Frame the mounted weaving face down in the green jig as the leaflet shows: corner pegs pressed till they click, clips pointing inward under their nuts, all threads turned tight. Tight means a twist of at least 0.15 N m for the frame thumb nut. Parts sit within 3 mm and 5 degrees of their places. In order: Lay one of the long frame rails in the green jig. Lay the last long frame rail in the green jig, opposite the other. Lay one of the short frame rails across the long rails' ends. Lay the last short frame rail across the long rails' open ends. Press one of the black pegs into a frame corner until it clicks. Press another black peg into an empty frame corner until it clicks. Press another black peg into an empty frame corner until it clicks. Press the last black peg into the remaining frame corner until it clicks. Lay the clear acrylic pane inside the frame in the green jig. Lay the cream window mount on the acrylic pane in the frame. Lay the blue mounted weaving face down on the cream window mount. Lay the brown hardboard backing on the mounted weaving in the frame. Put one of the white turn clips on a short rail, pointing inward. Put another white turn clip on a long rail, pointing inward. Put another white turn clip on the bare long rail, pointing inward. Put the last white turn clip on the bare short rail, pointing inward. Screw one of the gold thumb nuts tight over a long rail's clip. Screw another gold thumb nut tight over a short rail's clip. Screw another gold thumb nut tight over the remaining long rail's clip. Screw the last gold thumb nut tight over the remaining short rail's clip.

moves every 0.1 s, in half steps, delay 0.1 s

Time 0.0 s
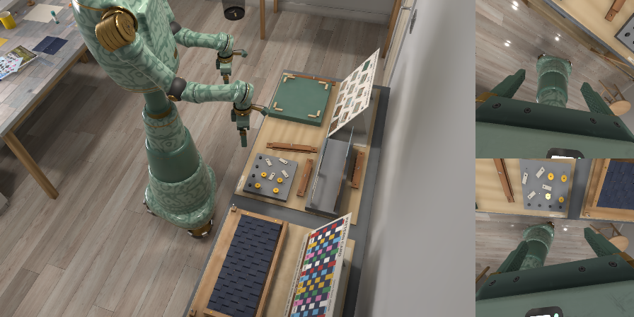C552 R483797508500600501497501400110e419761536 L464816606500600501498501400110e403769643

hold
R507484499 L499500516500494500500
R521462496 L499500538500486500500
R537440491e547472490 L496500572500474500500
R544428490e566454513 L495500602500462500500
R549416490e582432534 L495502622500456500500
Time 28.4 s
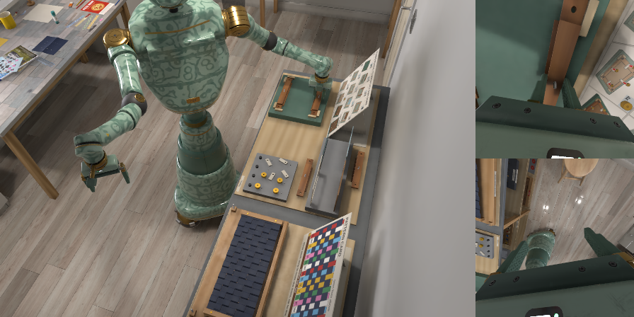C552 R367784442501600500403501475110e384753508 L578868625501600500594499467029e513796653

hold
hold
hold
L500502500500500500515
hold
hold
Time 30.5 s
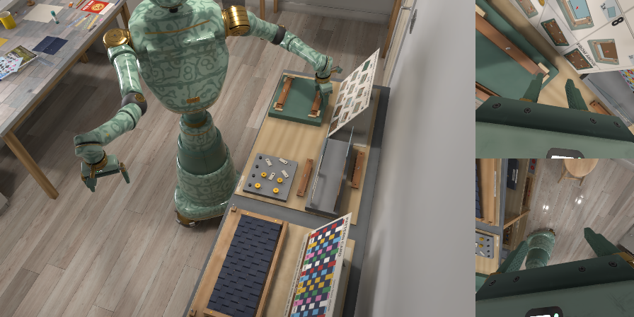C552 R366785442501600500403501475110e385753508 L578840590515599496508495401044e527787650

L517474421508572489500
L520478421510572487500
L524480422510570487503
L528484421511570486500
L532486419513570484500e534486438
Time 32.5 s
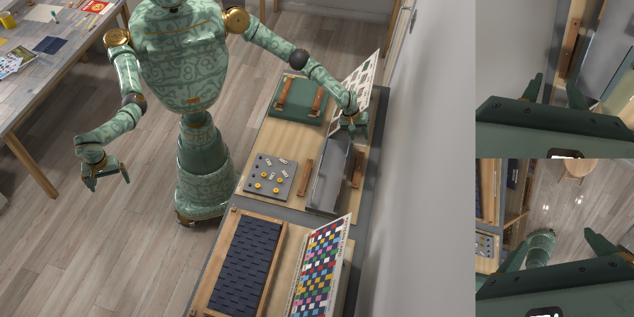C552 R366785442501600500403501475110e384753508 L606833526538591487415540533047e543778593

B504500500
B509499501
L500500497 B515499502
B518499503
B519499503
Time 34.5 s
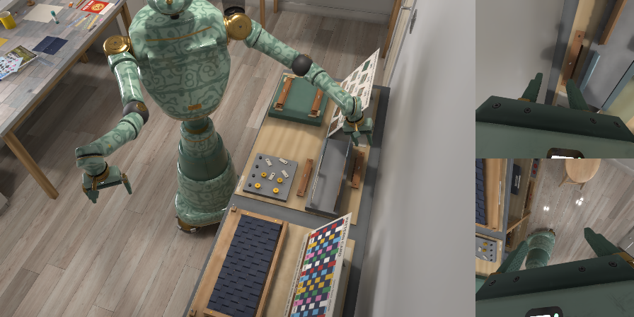C552 R370786432501600500403501474110e387755497 L608833518538591487414540532047e546779584

R500516500e501518499 Le504514504
R499522501e504524499 Le506516506
R499526501e506528497 L499498501e508520506
R500528500e506530497 Le508522506
R500532500e506534497 L500498500e507524504
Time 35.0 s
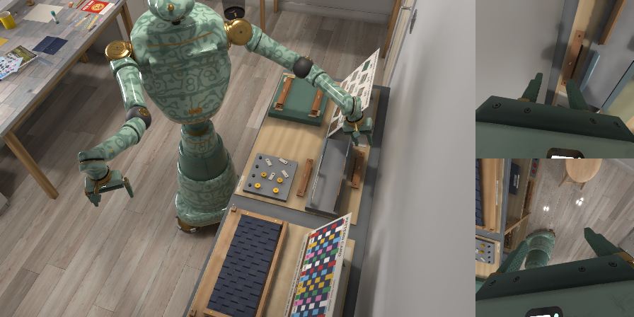C552 R370793432501600500403501474110e389761497 L608833518538591487414540532047e548784585

R500532500e506536497 Le508524503
R499536501e507540496 Le510526504
R499538501e507542496 Le510528504
R501542501e508544494 L500498503e511528503
R500542500e508544494 Le510528501
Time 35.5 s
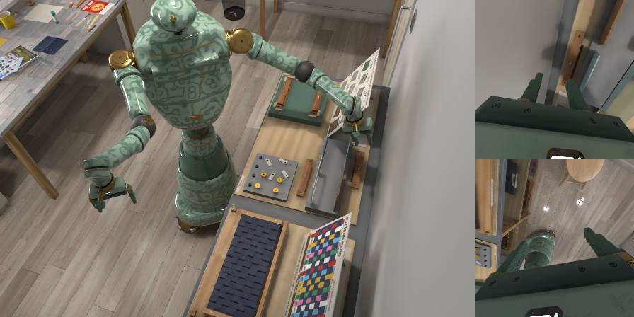C552 R370803431501600500403501474110e391772496 L608832518538591487414541532047e550791586

R499546501e508548494 Le510528501
R499544501e508548494 Le511526500
R500546500e508548494 L500498500e510526499
R500548500e508548494 Le510528499
R500544503e508546494 Le510526499
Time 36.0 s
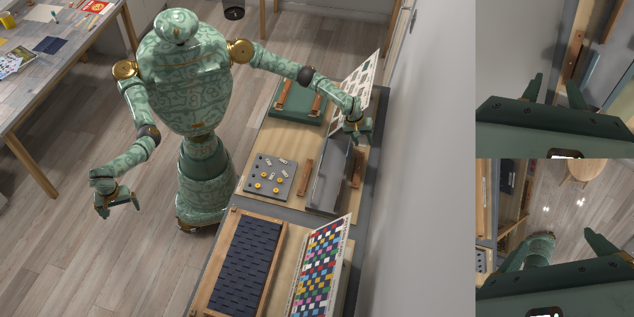C552 R370815431501600500403501474110e393785495 L608832518538591487414541532047e553798586

R500540503e511542494 Le508526497
R500534500e510538493 Le510524496
R499536501501500501500e510540493 Le510526496
R499542501e511544491 Le510526496
R500544500e513544493 Le510526496
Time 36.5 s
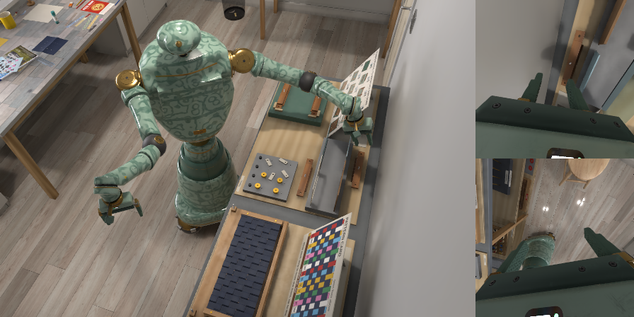C552 R370826431501600501403501474110e396797493 L608832518538591487414541532047e555804586

R500540500e514542491 L501500501e510526496
R499536501e514540491 Le510526493
R500536503e514540491 Le510526493
R501536501e514538491 Le510524493
R500532500e513534490 Le510524493
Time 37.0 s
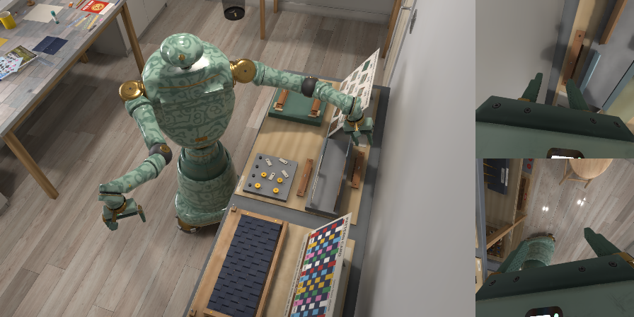C552 R370836431501600500403501474110e400808491 L608832518538591487414540532047e558811584

R499528501e513532490 Le508522494
R500526503e511528491 Le507518493
R499522501e508524494 L500500500e506514494
R499518501e504520496 Le504512496
R499516501e504518496 L499502501e503510497
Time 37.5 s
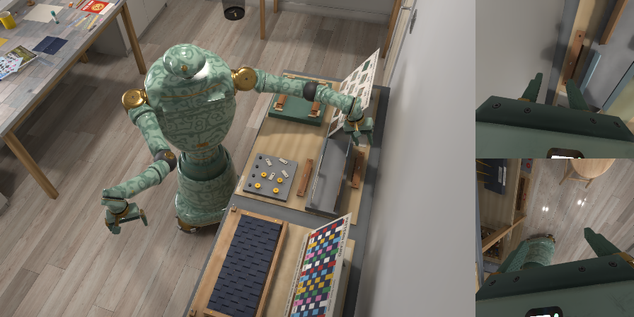C552 R370843431501600500403501474110e403815489 L608832517538591487414540532047e560816582

R499512501e503514497 Le503508497
R499508501e503510497
hold
hold
hold
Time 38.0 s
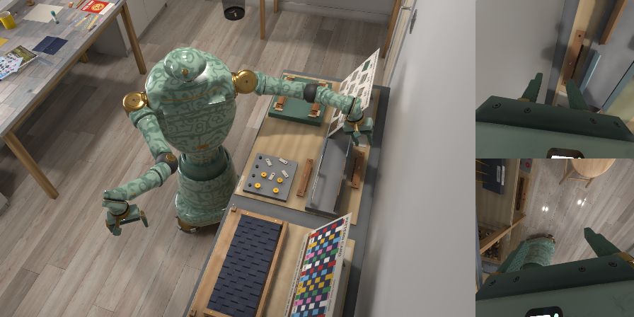C552 R370844431501600500403501474110e403817489 L608832518538591487414540532047e560817582

hold
hold
L500514500501500507500
L501528499506500517500
L504550499510500530500
L504568499514500540500
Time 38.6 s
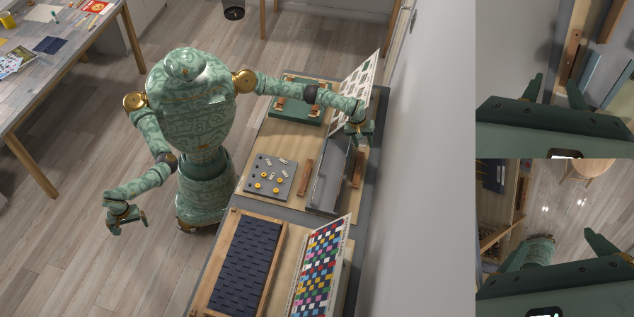C552 R370844432501600500403501474110e403817489 L609838517527596491410528533047e559818577

L503576497516500544500
L501570499514500540500
L499552499509502523500
R500500503 L499534501
L500516503
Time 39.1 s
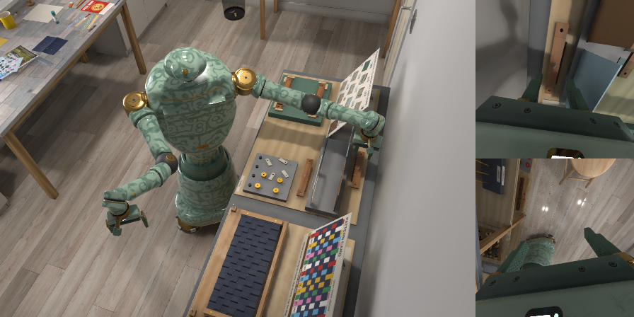C552 R370844431501600500403501474110e403817489 L609855517500600500406500535047e556817563

hold
hold
hold
hold
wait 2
L500514500500496500500
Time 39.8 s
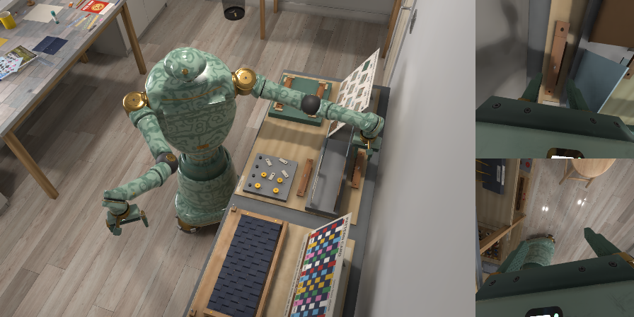C552 R370845432501600500403501474110e404817489 L609855517501600500406501535047e556817564

L501530501501494501500
L500548500501494501500
L500562500
L499570501
L499568501
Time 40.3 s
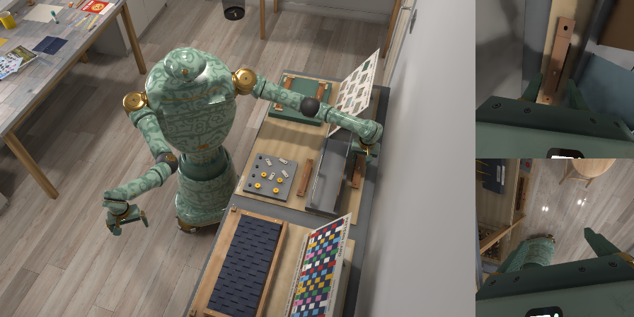C552 R370845432501600500403501474110e404817489 L610868517500600501405500531047e555822563

L499556501
L500540500
L500522500
hold
hold
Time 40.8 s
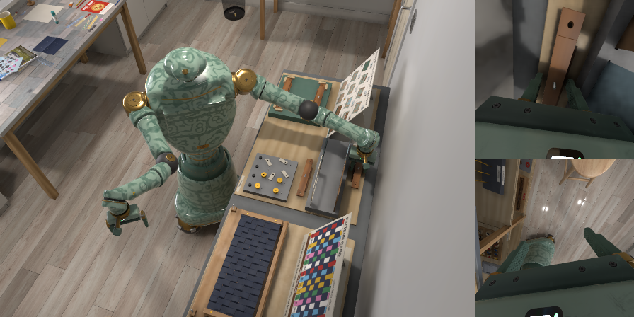C552 R370845432501600500403501474110e404817489 L610878517500600501405500532047e554825563

L500498503499500499473
hold
hold
hold
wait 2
L499484501
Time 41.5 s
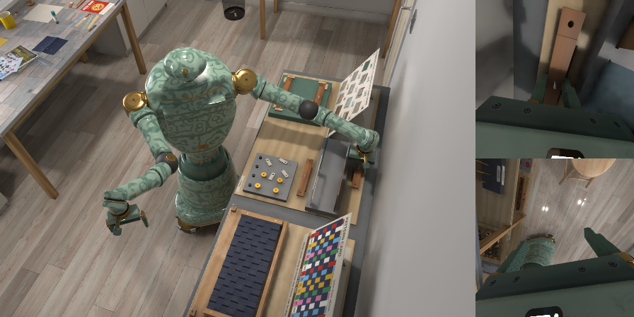C552 R370845432501600500403501474110e404817489 L610878517501600500405500532029e554825564

L500466500
L500438500
L499418501
L499404501500500497500
L499402501497500492500
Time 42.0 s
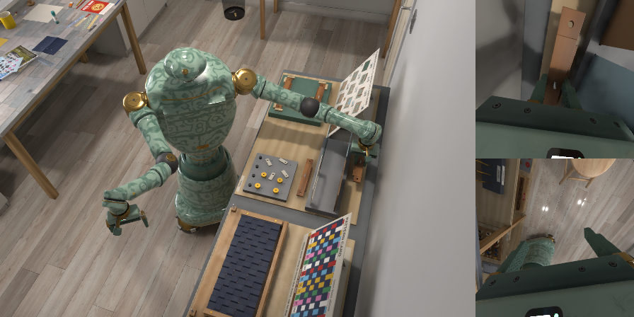C552 R370845432501600500403501474110e404817489 L610862517502600500405501532029e556820565

L499398501494500483500
L496400504490500473500
L494408506486500463500
L492420506484500459500
R499498501499500499500 L492444503487500468500
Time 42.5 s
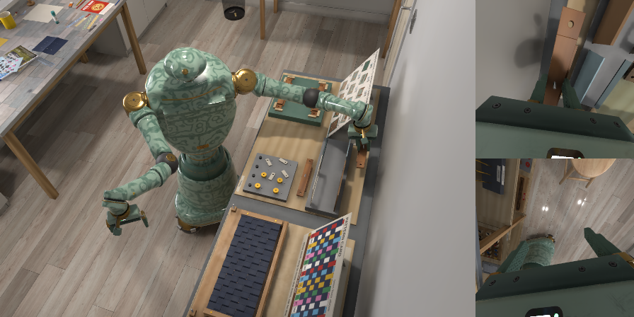C552 R370844432501600500403501474110e404817489 L609837518529595491409530530029e560817578

L496468501491500477500
R500500500 L497486500
L499494501
hold
hold
